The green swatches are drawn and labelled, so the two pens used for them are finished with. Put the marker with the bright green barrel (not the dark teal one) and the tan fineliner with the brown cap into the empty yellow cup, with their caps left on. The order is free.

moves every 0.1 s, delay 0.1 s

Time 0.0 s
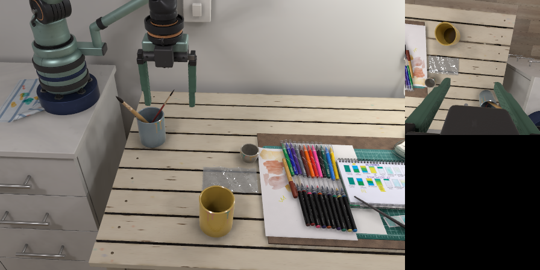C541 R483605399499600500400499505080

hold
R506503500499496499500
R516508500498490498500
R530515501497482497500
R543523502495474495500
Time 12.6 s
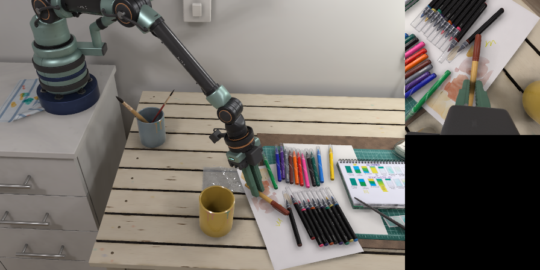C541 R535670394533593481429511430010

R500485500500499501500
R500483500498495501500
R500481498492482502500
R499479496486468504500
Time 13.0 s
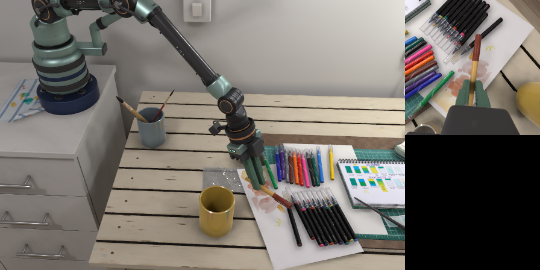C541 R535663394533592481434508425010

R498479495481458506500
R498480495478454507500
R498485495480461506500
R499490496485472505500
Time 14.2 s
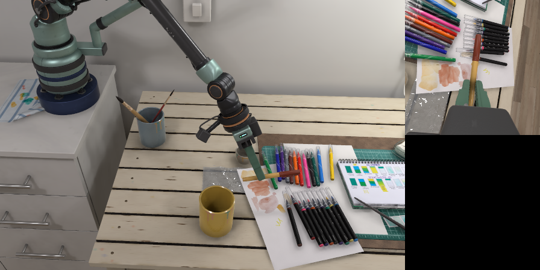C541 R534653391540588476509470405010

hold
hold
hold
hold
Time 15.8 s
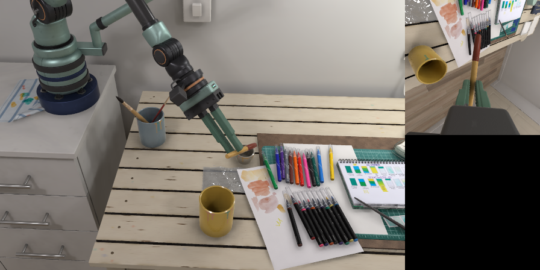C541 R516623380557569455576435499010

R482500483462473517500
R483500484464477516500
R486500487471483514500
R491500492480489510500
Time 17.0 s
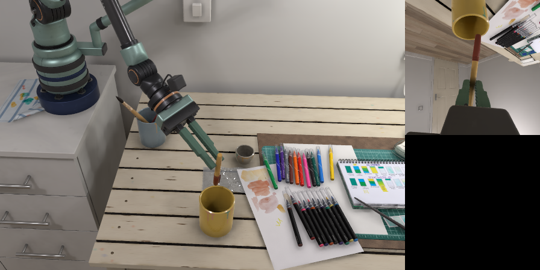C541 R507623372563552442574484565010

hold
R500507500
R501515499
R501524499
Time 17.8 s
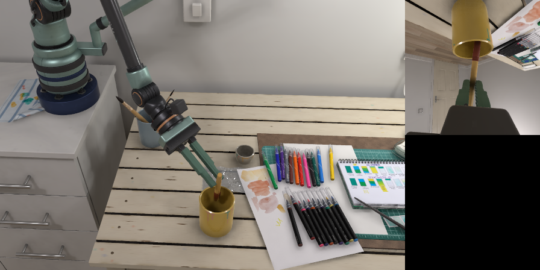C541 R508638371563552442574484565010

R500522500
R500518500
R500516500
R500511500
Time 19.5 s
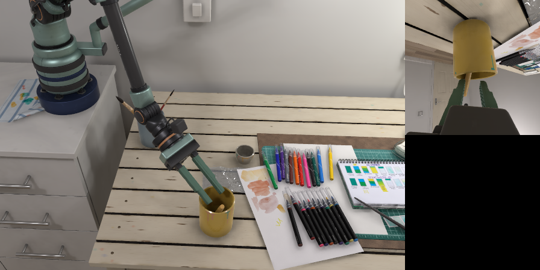C541 R507647372563552442574484565026

R491466509
R492469508
R495475506501501499500
R502485506506503497500
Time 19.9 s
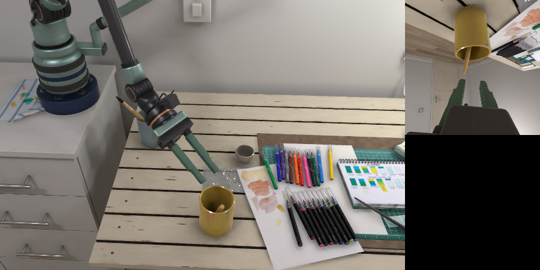C541 R503634375563552442574483565026

R510491508513506493500
R518495512522511488500
R523497516530517485500
R527498520536522483500
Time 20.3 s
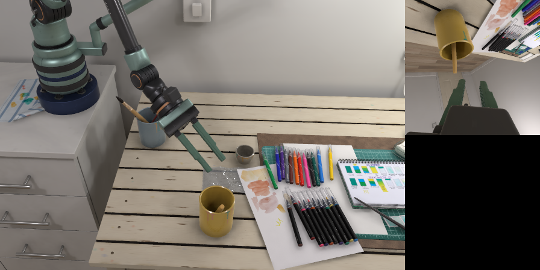C541 R508630380563557447578459548026

R529498522539526483500
R528499522540529484500
R526500520539531486540
R523504516536532488540
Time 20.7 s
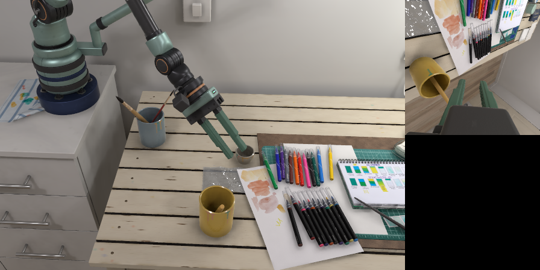C541 R520630388559570459571431483026

R520508510533533490540
R521519506533536491521
R522530503533540492500
R522540502533542493500
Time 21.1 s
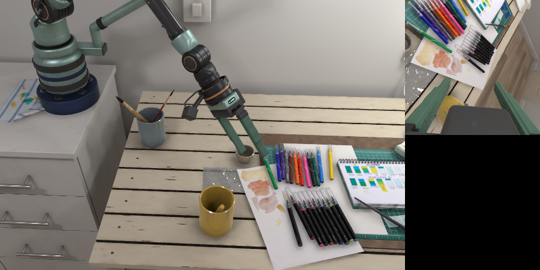C541 R529636392550581469535448422080

R522545501531544494500
R521546500527541495500
R518542500522536497500
R513533500516528498500
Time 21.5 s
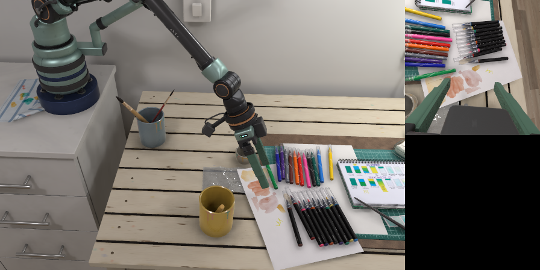C541 R538655392539589478476486404080

R509522499509518498500
R505511499504509499500
hold
hold
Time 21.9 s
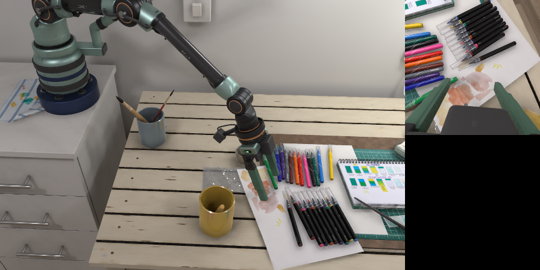C541 R542663392535591480454499411080

R500500500500500500500
R500500500
hold
R500501500
R501505500498499498500
R501509500497499496500
R500512501497499496500
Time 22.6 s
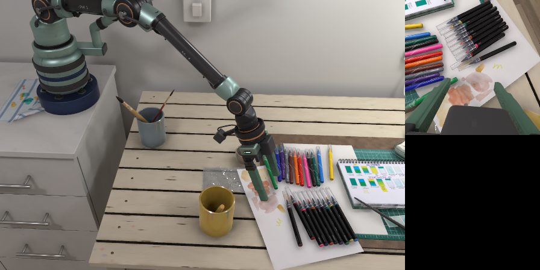C541 R542664392536591480454498411080

R500513501498499497500
R502512500
R503510498
R503506498
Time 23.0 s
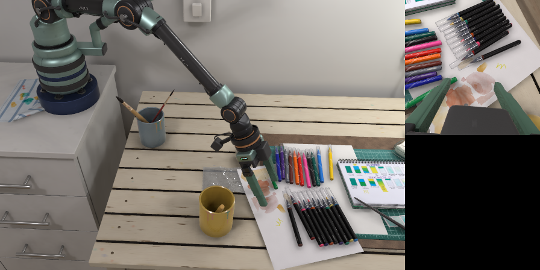C541 R542669392540589477455498411080

R502503498
R500503496500500500500
R499503492500501500500
R498503486500502500500
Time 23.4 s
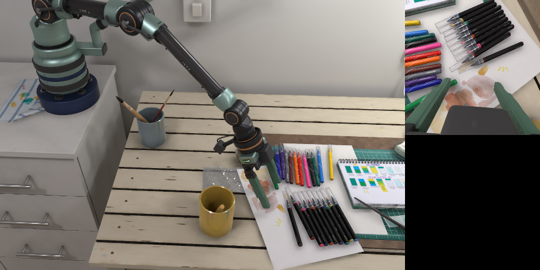C541 R544670392541588477455498411080

R498503480500502500500
R498503478500502500500
R497503478500502501500
R496503484500502501500
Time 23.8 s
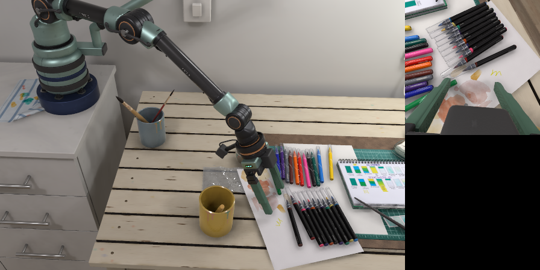C541 R545670386541588476453498412080

R496502488
R494497493
R492492497
R495487504500499501500
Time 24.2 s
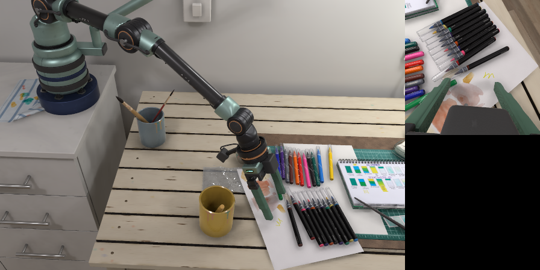C541 R544670383539589476451498413080

R497487511500497502500
R501490515501496503500
R503493515501497503500
R502496510501498502500
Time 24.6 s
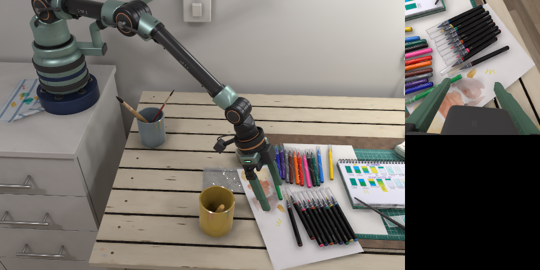C541 R543665387538590477454497411080

hold
R501500501
hold
R501501500
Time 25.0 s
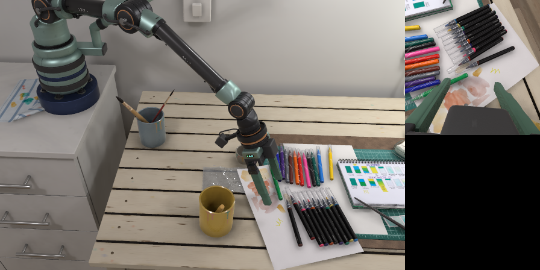C541 R543664390537591479456497410080

R505503499499499499500
R509507499498497498500
R510510499497497498500
R509511498498498498500
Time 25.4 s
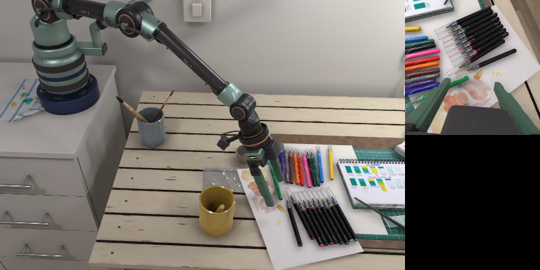C541 R545666389538590478458496410080

R505510499499499498500
R501508500
R499505500
R498504501500500500500
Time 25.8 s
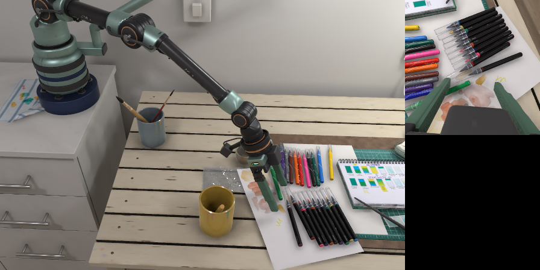C541 R548670389541588477459495409080

R496503502501500501500
R495503503501500503500
R493502504502500504500
R491501505503500505500
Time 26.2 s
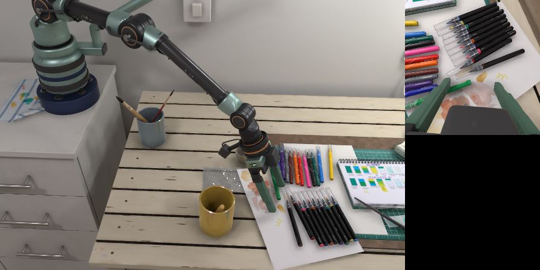C541 R546671390539589478459495409080

R490501505504500506500
R490501505504500507500
R489501506504500507500
R488501507504500507500
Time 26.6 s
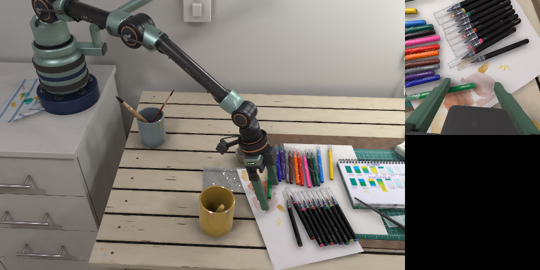C541 R542672392531593483460496409080

R487501508504500507500
R486501508504500507500
R488501506503500506500
R492501504502500504500
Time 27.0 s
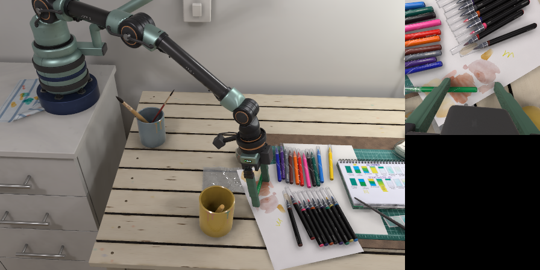C541 R537672395521597488460498408080

R496500502501500502500
hold
hold
hold
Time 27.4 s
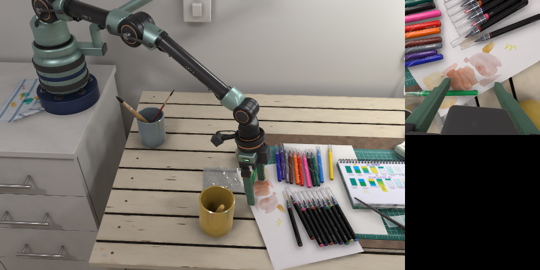C541 R534672396518598490460498408080

hold
hold
R500499500500499500460
R501493500499496501460
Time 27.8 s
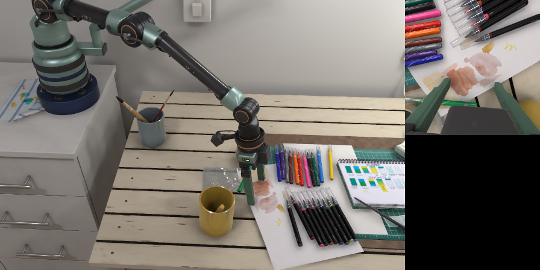C541 R534672396518598490460498408080

R502487499499491501460
R502485499497486502471
R500488500497481502500
R497493502496472504500
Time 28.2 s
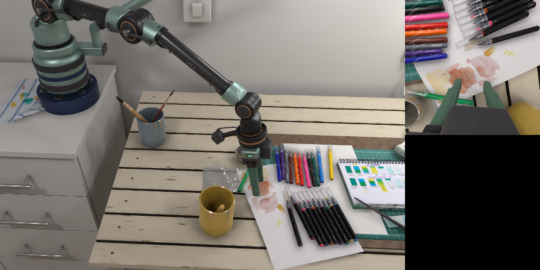C541 R535668396517598490472495404040

R493499504496464507500
R489503505496456509500
R485504507497449510500
R484505508498448510500
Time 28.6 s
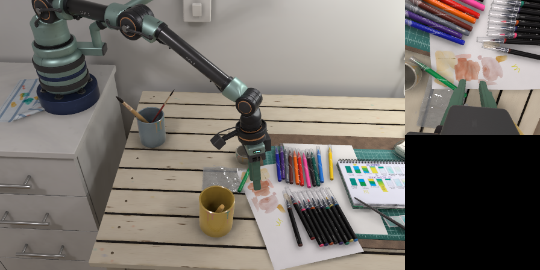C541 R532667397513599493525490404024

R485505508500450509500
R487506507501459507500
R490506505501469505500
R494507503501483503500
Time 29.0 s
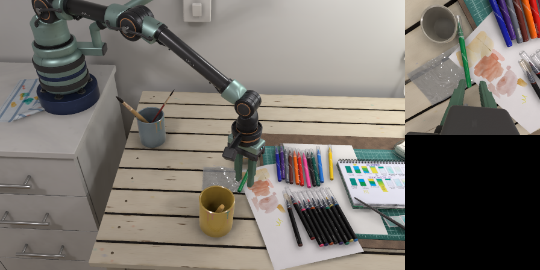C541 R526669401503600498583496444024

R498508501
R499509500500499500500
R500509500
R500509500
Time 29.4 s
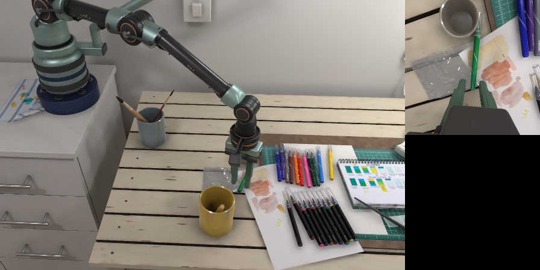C541 R524672401501600499590499457024

R501506500500500500476
R500503500
R500501500
hold
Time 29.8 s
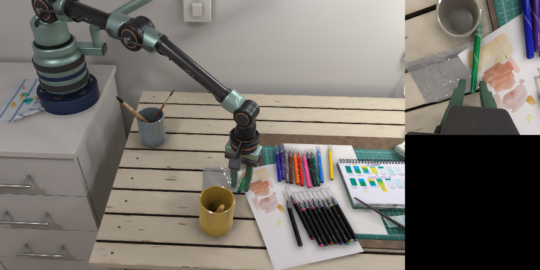C541 R524675401501600499590499457024

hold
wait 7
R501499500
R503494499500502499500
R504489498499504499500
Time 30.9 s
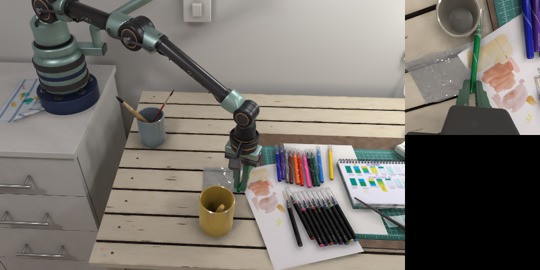C541 R524675401501600499590499457009

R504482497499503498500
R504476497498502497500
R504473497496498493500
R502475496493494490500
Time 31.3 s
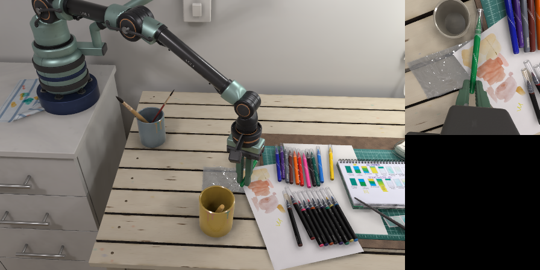C541 R526667400504600497588495453010

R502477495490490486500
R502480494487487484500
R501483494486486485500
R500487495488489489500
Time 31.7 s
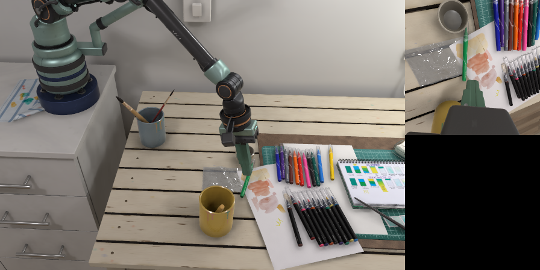C541 R528657398525596485590471468000

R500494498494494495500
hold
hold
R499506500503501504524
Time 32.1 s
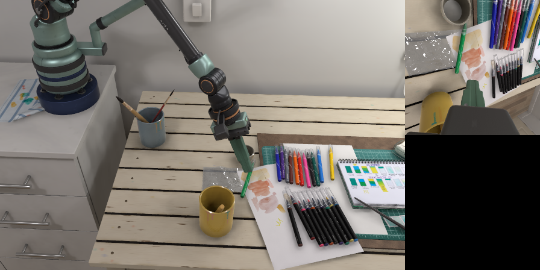C541 R528654397537590478589459482000

R498513501506503508500
R497521501509505512500
R496526501511505516500
R496526501510505515500
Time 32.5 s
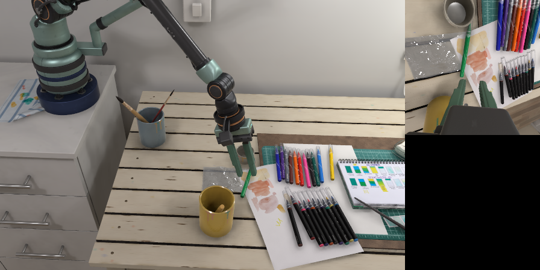C541 R527659397526595485592471475024

R496524501508504512500
R498520501506503509500
R499517500
R500514500
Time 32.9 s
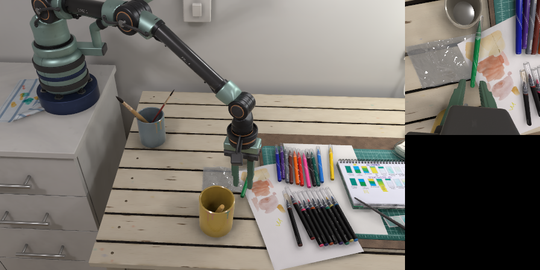C541 R525669398506600496594493467024

R501512499
R502509499500500500500
R501506499
R501503500500500500476
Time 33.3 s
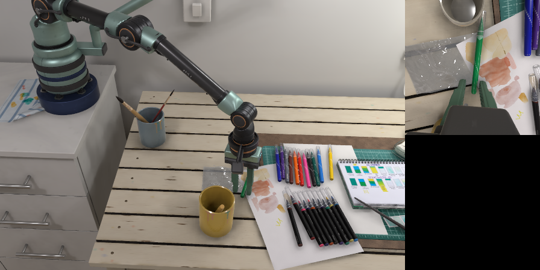C541 R525675398505600497594494467024

R500503500
hold
hold
hold
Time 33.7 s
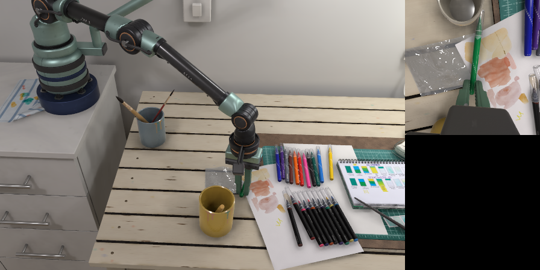C541 R526675397505600497594494467009

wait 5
R500500499500503499500
R501497498499505499500
R502491496499504498500
R502486497499502498500
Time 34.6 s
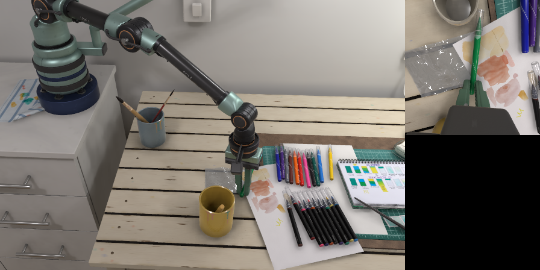C541 R526674397506600496593493463009

R502480497499501498500
R501476498498500497500
R500474497497498495500
R500473497495496494500
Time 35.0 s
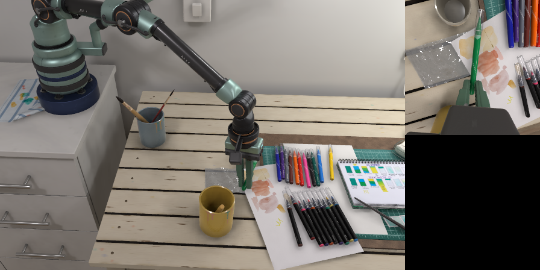C541 R527665396511599494592488462009

R500472497494494493500
R500473496493492492500
R500479497494493493500
R500485498495495496500
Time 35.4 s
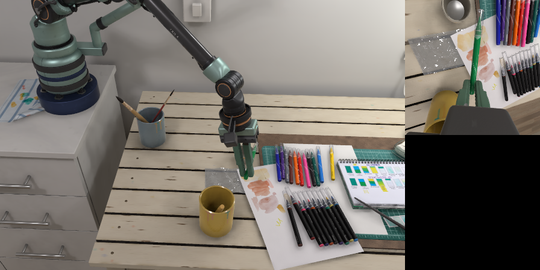C541 R527654394523596486593474473009

R500492499498497498500
hold
hold
R501500500500500500500
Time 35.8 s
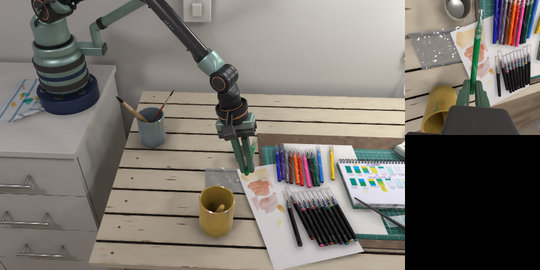C541 R527651394526595484593471477009

R500499500499500499500
R498493498498498498500
R496484495495496497500
R494472490492493494500
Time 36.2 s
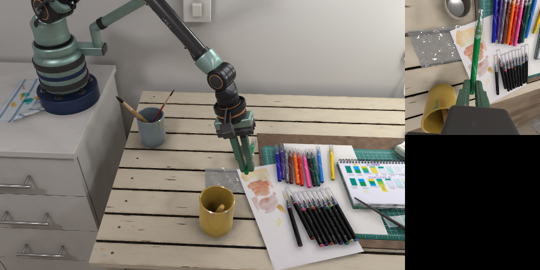C541 R526648393528594482593468480009

R491463486488490492500
R488457483484488491500
R487456481481487490500
R486460480479488491500
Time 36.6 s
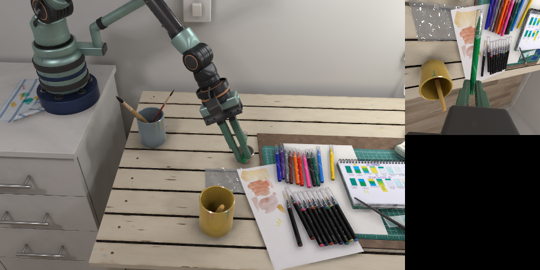C541 R522632387544585470589455502009

R485467479477489492500
R485478479476490493500
R485489480475491494500
R483495478472491495500
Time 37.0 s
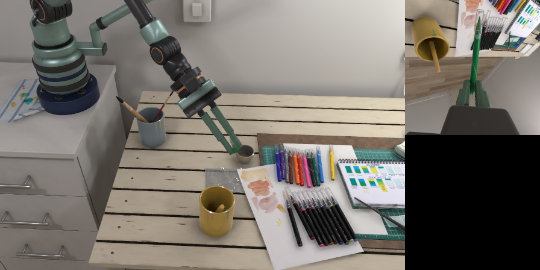C541 R516620379559565453580451533009

R481496477468492496500
R481496478468494497500
R482496480470497498500
R485496484476499499500
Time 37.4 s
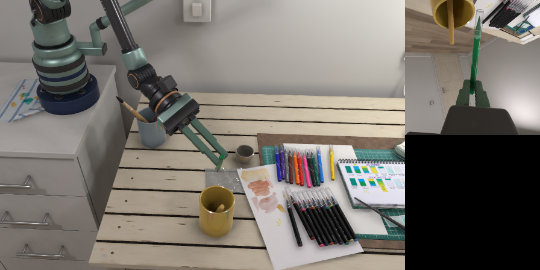C541 R508618369568536436573469560009

R489497490483500499500
R494499495491500500500
R498500498
hold
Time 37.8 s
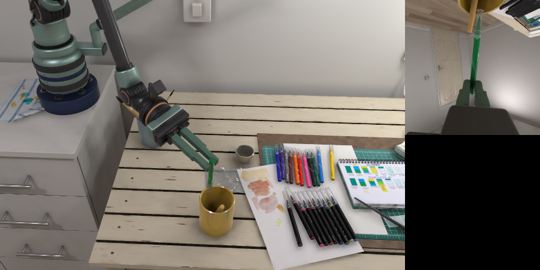C541 R504618366569521431572482567009

hold
R500507500
R500515500
R500524500
R500531500
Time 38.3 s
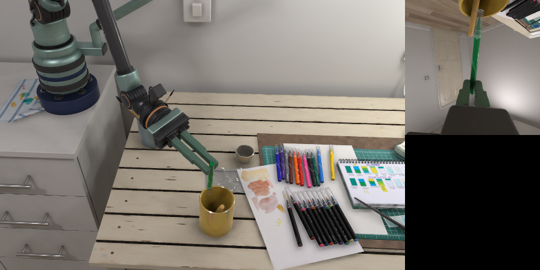C541 R504621366569521431572482566009

R500534500
R500532500
R500528501
R500523501
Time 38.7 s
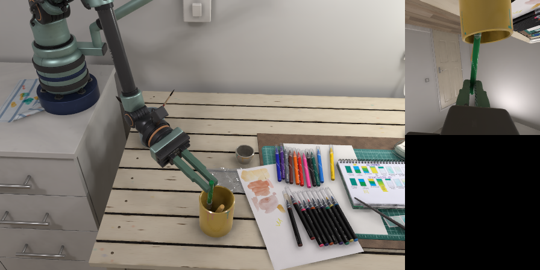C541 R505634366569521431572482566009

R500519500
R500516500
R500511500
R500505500500500500517
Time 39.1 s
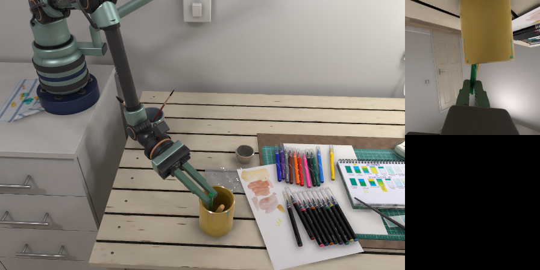C541 R505643366569521431572482566009

R500502500
hold
hold
hold
